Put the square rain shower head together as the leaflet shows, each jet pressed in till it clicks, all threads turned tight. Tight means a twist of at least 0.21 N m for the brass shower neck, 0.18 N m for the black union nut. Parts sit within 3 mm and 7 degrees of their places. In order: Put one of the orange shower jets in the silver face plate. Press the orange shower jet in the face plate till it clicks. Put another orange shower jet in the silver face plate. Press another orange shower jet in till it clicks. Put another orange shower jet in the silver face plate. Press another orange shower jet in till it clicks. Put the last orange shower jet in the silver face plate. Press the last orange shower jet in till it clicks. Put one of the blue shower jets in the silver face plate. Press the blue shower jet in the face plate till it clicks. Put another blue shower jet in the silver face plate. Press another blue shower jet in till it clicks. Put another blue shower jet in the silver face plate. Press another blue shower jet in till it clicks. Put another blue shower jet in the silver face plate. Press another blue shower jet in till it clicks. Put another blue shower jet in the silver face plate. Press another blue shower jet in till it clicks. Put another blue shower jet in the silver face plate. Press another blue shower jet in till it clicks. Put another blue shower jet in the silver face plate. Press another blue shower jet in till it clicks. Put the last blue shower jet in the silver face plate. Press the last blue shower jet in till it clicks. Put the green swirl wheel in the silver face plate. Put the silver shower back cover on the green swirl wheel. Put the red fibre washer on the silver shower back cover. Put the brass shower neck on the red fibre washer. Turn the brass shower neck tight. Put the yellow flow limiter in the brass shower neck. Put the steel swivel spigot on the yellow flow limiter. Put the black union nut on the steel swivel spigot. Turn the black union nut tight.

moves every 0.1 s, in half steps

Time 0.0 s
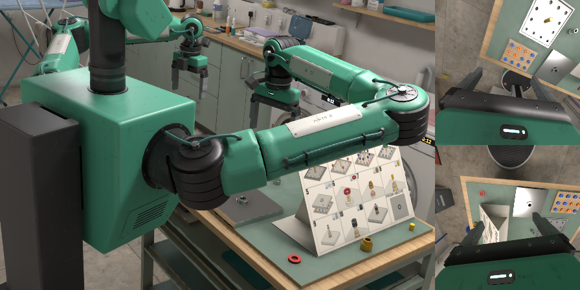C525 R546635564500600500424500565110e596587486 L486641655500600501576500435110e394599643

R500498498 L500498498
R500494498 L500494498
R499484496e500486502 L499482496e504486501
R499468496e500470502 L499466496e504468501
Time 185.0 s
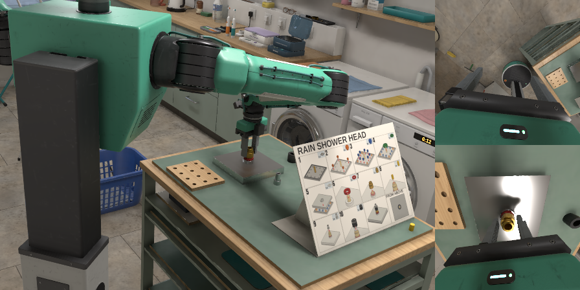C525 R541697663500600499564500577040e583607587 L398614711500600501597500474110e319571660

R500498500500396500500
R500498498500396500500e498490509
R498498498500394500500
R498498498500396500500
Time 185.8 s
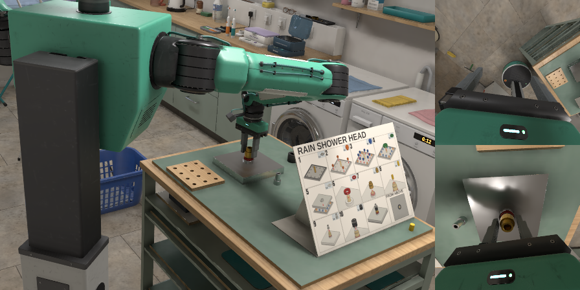C525 R541697663500600500426500567040e583603589 L398614711500600501597500474110e319571660

R500498498500396500500
R500498498500404500500
R500498498500440500500
hold
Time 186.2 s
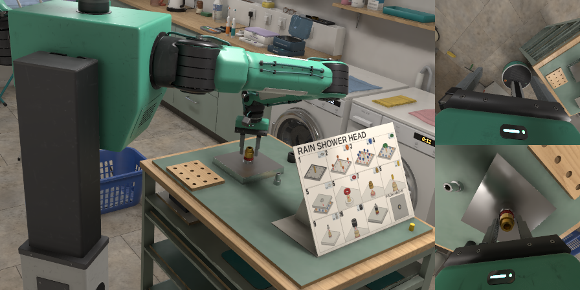C525 R541697663500600500400500510040e583603589 L398614711500600501597500474110e319571660

hold
R499500496500500500485
hold
R500498498
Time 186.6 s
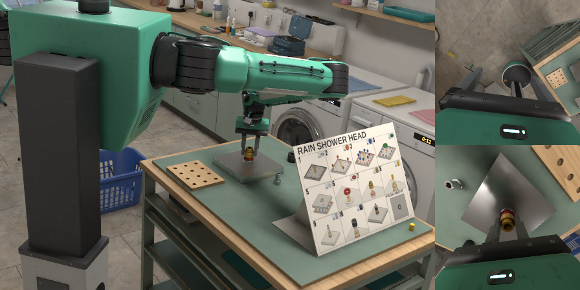C525 R542697663500600500400500508031e583603589 L398614711500600501597500474110e319571660

hold
hold
R498498498500500500492
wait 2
R498498498500544500500e497496507
R498498498500590500500
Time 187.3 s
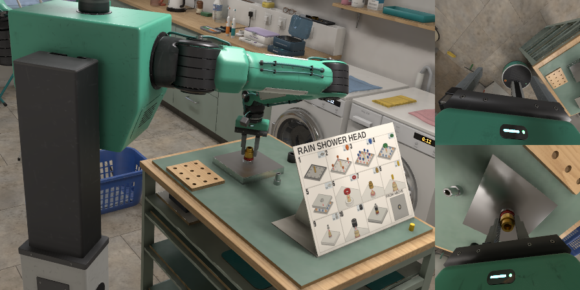C525 R542697663500600500404500529031e583602589 L398614711500600501597500474110e319571660

R498498498500608500500
R498498498500610500500
R498498498500610500500
R498498498500610500500
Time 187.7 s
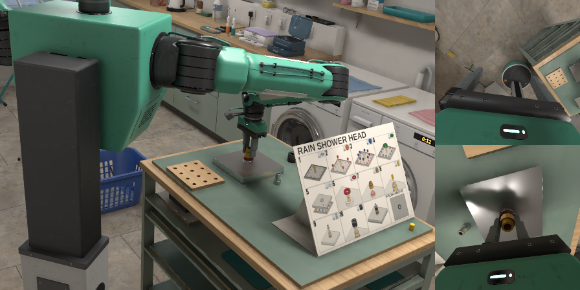C525 R542697663500600500454500589031e583604588 L398614711500600501597500474110e319571660

R498498498500608500500e497508503
R497498497500610500500
R497498497500610500500
R497498497500608500500
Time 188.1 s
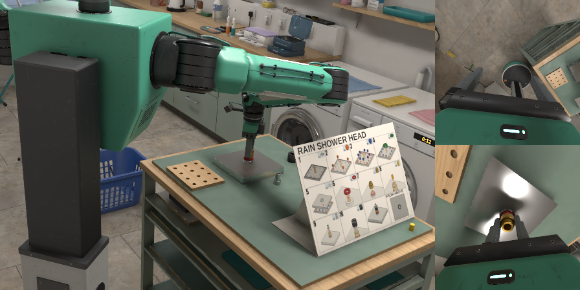C525 R542697663500600500532500595031e583606588 L398614711500600501597500474110e319571660

R497498497500608500500e498510500
R497498497500610500500
R497498497500610500500
R497498497500610500500e497508503
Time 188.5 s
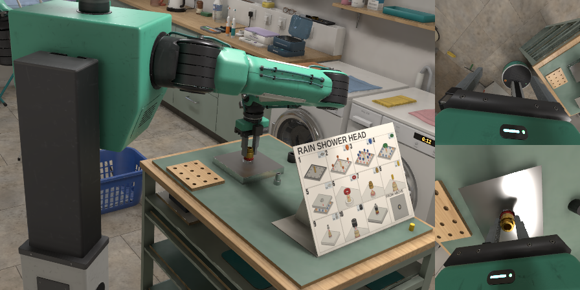C525 R542697663500600500590500544031e583608587 L398614711500600501597500474110e319571660

R497498497500610500500
R497498497500610500500
R497498497500608500500
R497498497500608500500
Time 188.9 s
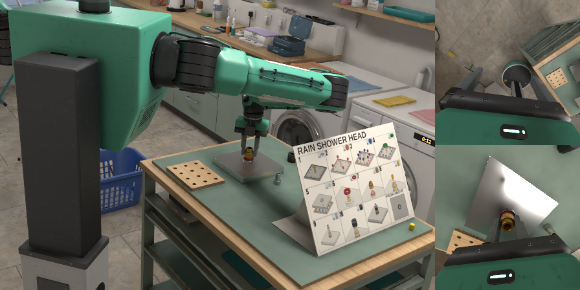C525 R542697663500600499597499476031e583610586 L398614711500600501597500474110e319571660

R497498497500610500500e498508500
R497498497500610500500
R497498497500610500500
R497498497500610500500
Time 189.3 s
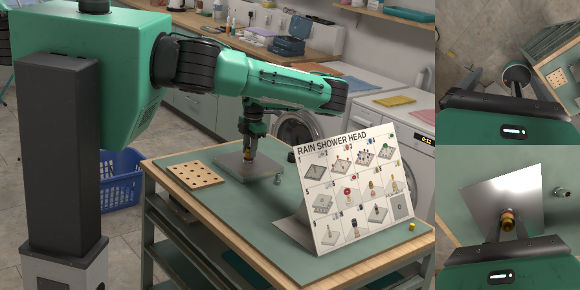C525 R542697663500600499541499409031e583612585 L398614711500600501597500474110e319571660

R497498497500608500500
R497498497500604500500e496510501
R497498497500580500500
R497500497500556500500
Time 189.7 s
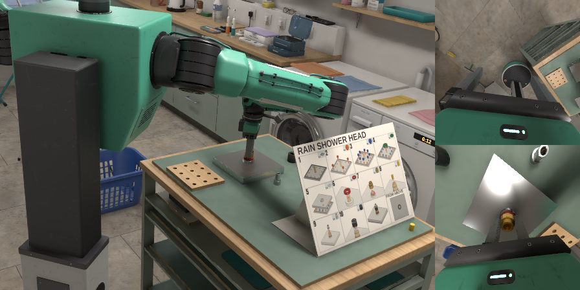C525 R542697663500600499477499403031e583614584 L398614711500600501597500474110e319571660

R497500497500542500500
R497502497500540500500
R497502497500540500500
R499504496500538500500
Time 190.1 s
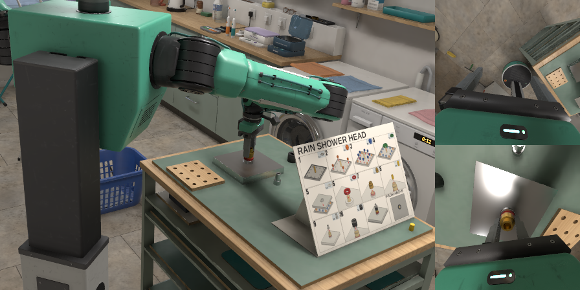C525 R541697663501600500451500413031e582616584 L397614711500600501597500474110e319571660

R499504496500526500500
hold
R500498498500498500504
hold
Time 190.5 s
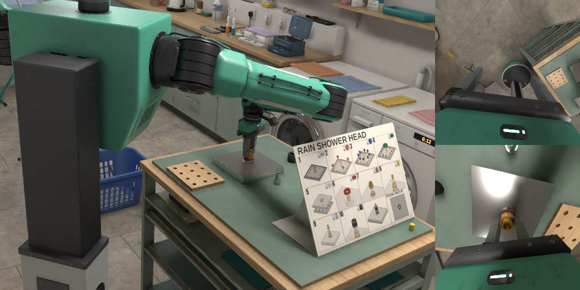C525 R541697663501600500446500416031e582616584 L398614711500600501597500474110e319571660

hold
hold
hold
R500498498500500500510
R500498498500500500509
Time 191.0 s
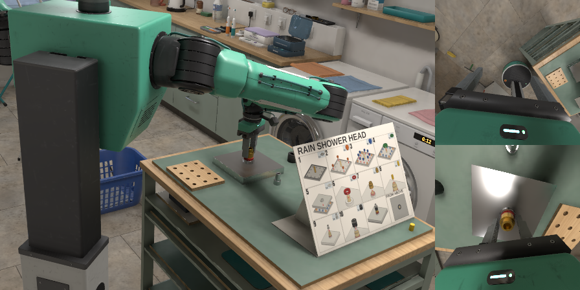C525 R541697663500600500446500416041e582616584 L398614711500600501597500474110e319571660

R500498498500492500500
R499498496500460500500
R501498496502426500500
R501498496502410500500
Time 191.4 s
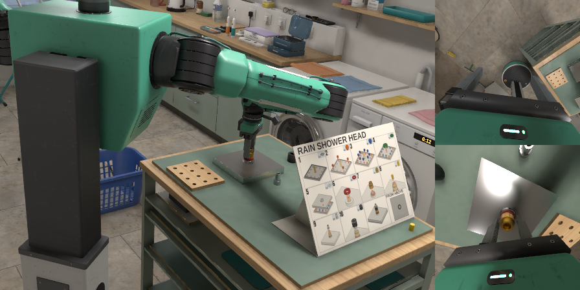C525 R541697663500600500471500404040e583615584 L398614711500600501597500474110e319571660

R501498496500406500500
R500498498500406498500e499486513
R500498498500412498500
R500498498500444500500
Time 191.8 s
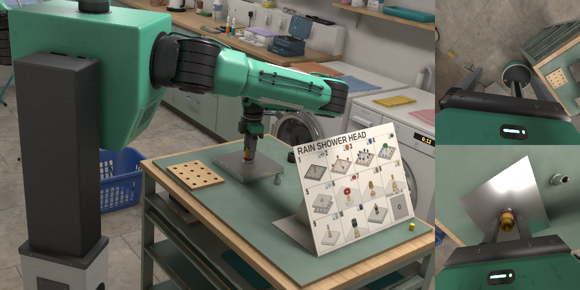C525 R542697663501600500537500407040e583613585 L398614711500600501597500474110e319571660

R499498496500478500500
hold
R500498498500500500485
hold
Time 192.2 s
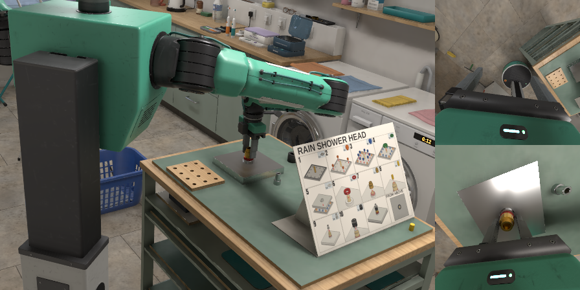C525 R542697663501600500546500411032e583613584 L398614711500600501597500474110e319571660

hold
hold
R500500498500506500500
R500500498500532500492
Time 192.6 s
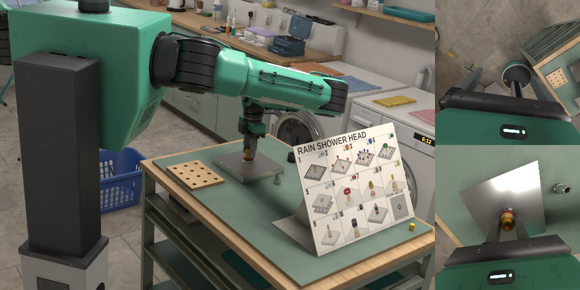C525 R541697663501600500543500410031e583613585 L397614711500600501597500474110e319571660

R500502498500556500500
R500502498500546500500
hold
hold
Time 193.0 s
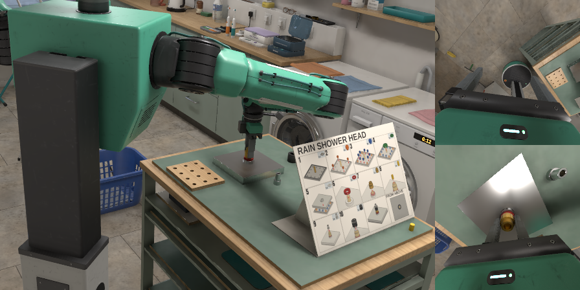C525 R541697663501600500520500402031e583614584 L397614711500600501597500474110e319571660

hold
R500500498500502500515
hold
R500500498
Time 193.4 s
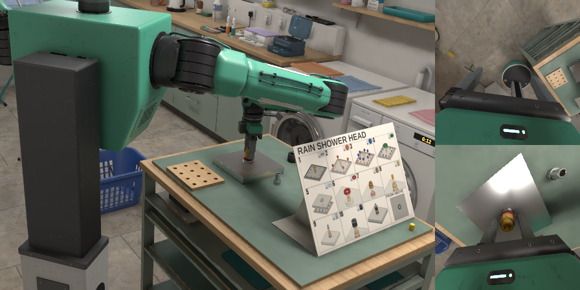C525 R542698663501600499520499402046e583614584 L398614711500600501597500474110e319571660

hold
R499480496
R499452496
R514428489502504500500
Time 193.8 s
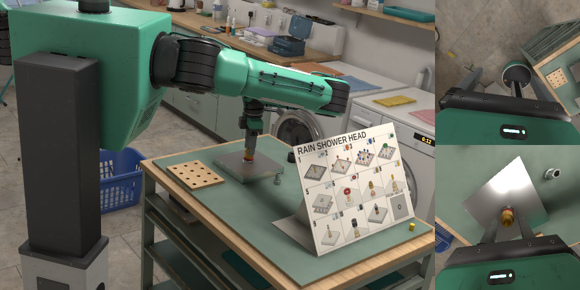C525 R542691663501600500519500402046e583612584 L398614711500600501597500474110e319571660

R537420471500512500500
R556420457500516500500
R566420448500518500500
R570420445500518502482e527454428
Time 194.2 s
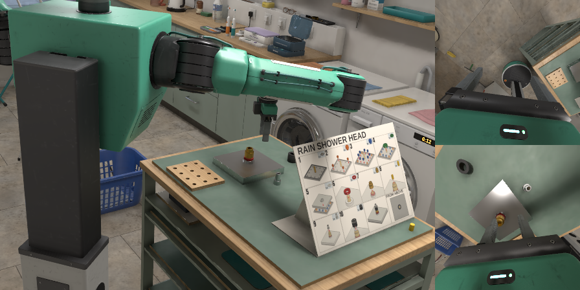C525 R554674654501600500508500400046e590604571 L398614711500600501597500474110e319571660

R569424443498520502500
R571428443498520500500
R573432440500520498500
R574432438500518500500
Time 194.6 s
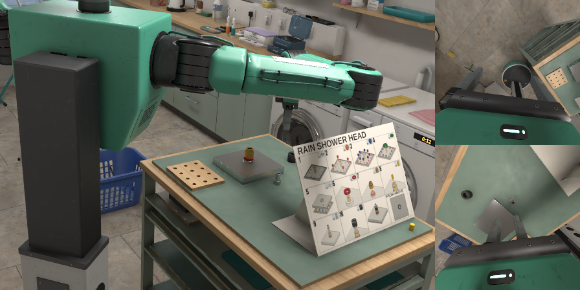C525 R569660642501600500493500400028e594596554 L398614711500600501597500474110e319571660

R574436438500518500500
R576438438500520500500
R576440436498520500500
R577442433498520500500
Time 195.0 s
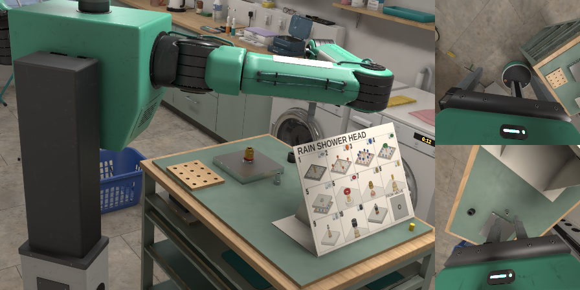C525 R586647628500600500479500402028e594590537 L398614711500600501597500474110e319571660

R579442433500520500500
R579448433500522500500
R581454432500522498500
R585464430500522498500
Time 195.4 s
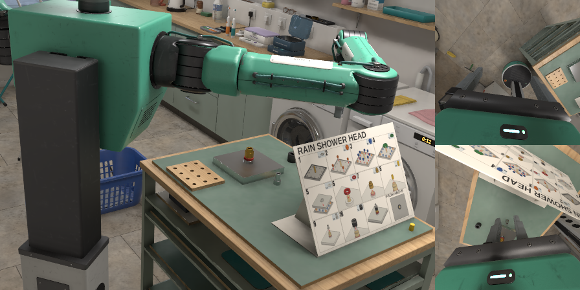C525 R603636614500600500464500407028e592586523 L398614711500600501597500474110e319571660

R586472429500522500500
R586490429500524500500e491496461
R587512433500524500500e491500467
R584536438500524500500e493500477
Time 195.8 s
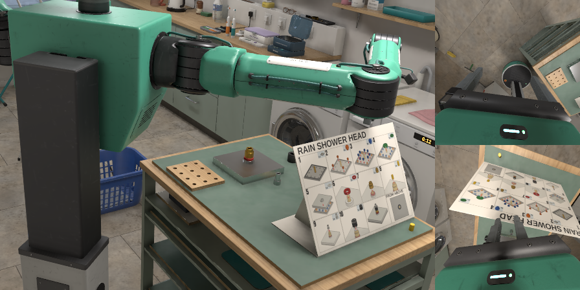C525 R622637600499600500448500414028e589585513 L398614711500600501597500474110e319571660

R578556445500522498500e497500488
R570574455498520498500
R563584463500520498500
R556592469500520498500
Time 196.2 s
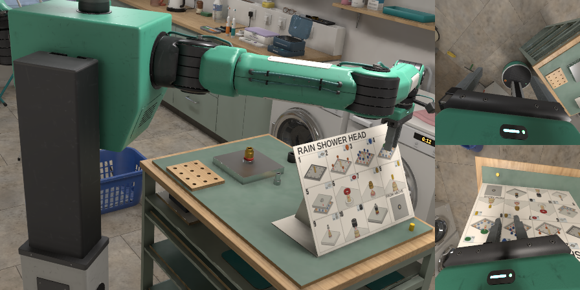C525 R637653591500600500436500423028e588585512 L398614711500600501597500474110e319571660

R553594470500518498500
R551596472500518500500
R550596474502518500500
R548598475502518498500
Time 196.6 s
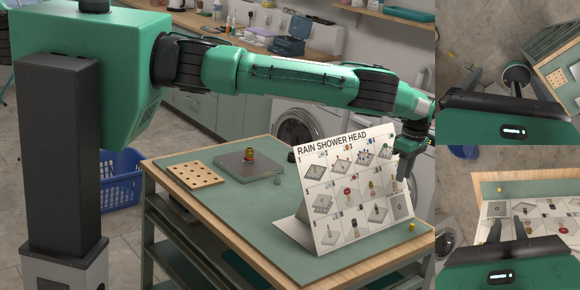C525 R649674585499600500426499433028e590587518 L398614711500600501597500474110e319571660

R548598475500516498500
R544598478500516500500
R541596481500516500500
R529584485500512498500
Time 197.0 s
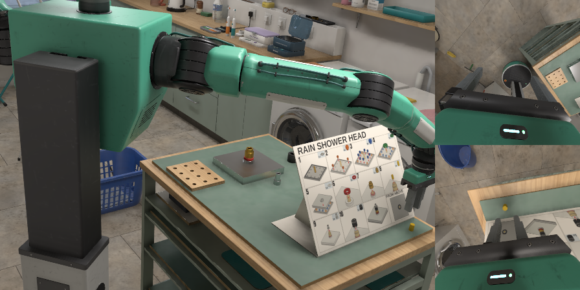C525 R658695580499600499419499442028e593593530 L398614711500600501597500474110e319571660

R514562491
R503536495
R497512497
R498500498
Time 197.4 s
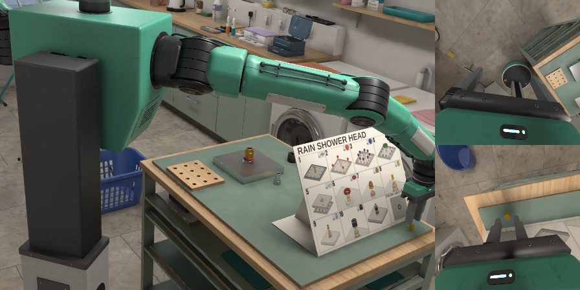C525 R660703579500600499418499442028e593598536 L398614711500600501597500474110e319571660

R498496498
hold
hold
hold
R496496501
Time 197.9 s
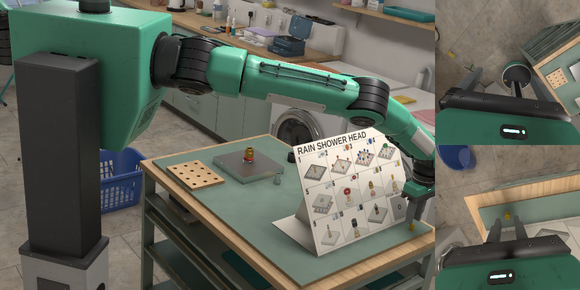C525 R660703580500600499418500442028e593598536 L398614711500600501597500474110e319571660

hold
R496496499
hold
hold
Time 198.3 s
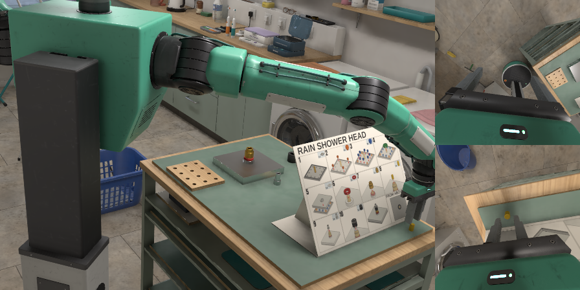C525 R660702580500600499418500442028e593598536 L398614711500600501597500474110e319571660

R499512494
R502524491502502500500
R500520492
R499508496
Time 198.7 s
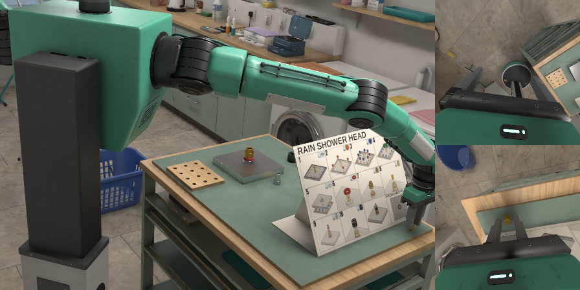C525 R660706579500600500418500443028e593600538 L398614711500600501597500474110e319571660

hold
hold
R498496498500500500481
hold
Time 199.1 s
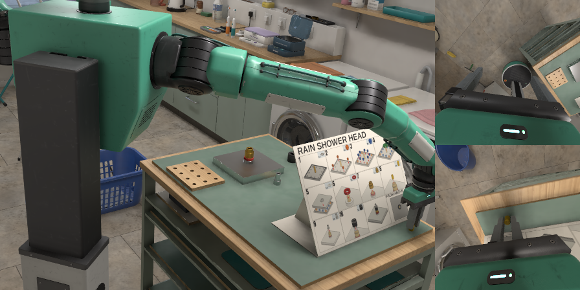C525 R660707579500600500418500443013e593600538 L398614711500600501597500474110e319571660

hold
hold
R498496498
R498488498500500498496
R496478499
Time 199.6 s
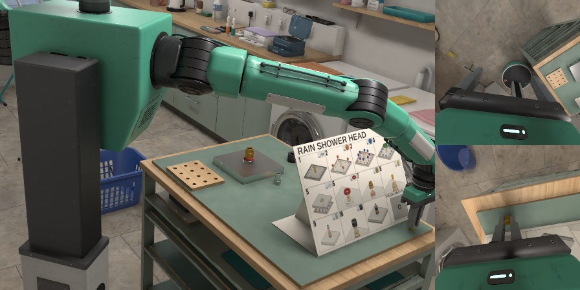C525 R660705579501600500418500443012e593600537 L398614711500600501597500474110e319571660

R492454500500498500500
R482430504
R470410511500496500500
R455402516500494500500
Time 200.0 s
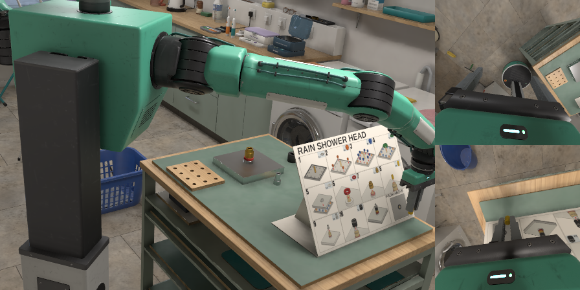C525 R656691581501600500419500441012e593593529 L398614711500600501597500474110e319571660

R447398520500494500500
R445398521500494502500
R445400521500492502500
R445402521500492502500e489490459
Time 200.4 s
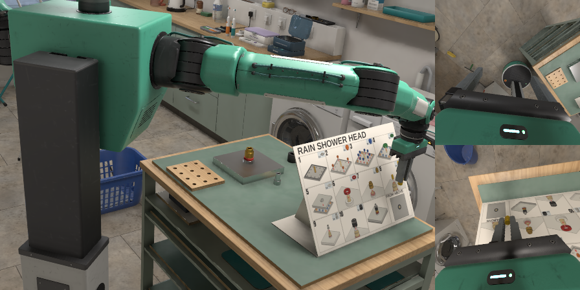C525 R645670585501600500422500437012e590586517 L398614711500600501597500474110e319571660

R446402523500494500500e491496467
R444402523500494500500e492498475
R440402526500492502500e495496485
R438406526500492502500e496500493
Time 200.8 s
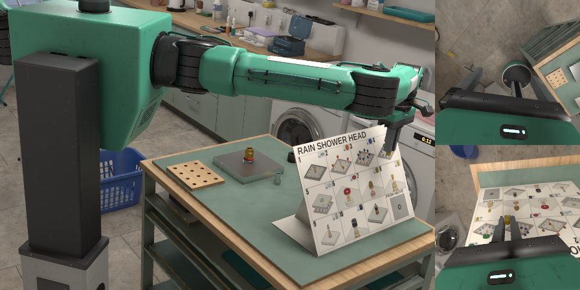C525 R633649591500600500425500433012e588584510 L398614711500600501597500474110e319571660

R433410531500492500500
R430418534498492500500
R424430544500492502500
R417448552500492502500
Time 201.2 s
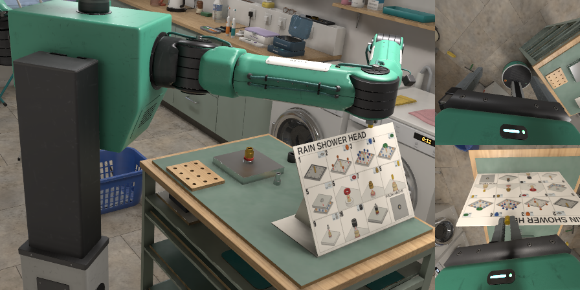C525 R619634600500600500429501429012e588585510 L398614711500600501597500474110e319571660

R411474559500492500500
R407498562500492500500
R410520563500492500500
R414532565500494502500
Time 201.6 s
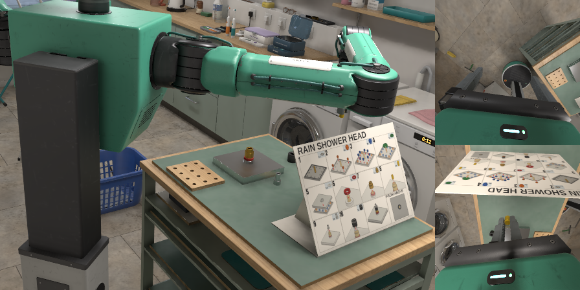C525 R600635613501600500433500425012e591586519 L398614711500600501597500474110e319571660

R416542564500494502500
R418546562500494500500
R420550561500494500500
R421552561502494500500e511514575
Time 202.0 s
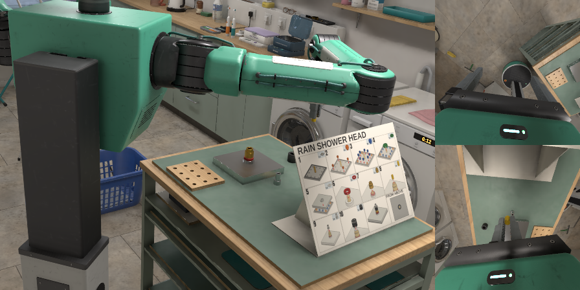C525 R583645627500600499437500423012e594589532 L398614711500600501597500474110e319571660

R423554560502494500500
R423552560500494500500
R423556560500494500500
R423556560502494500500
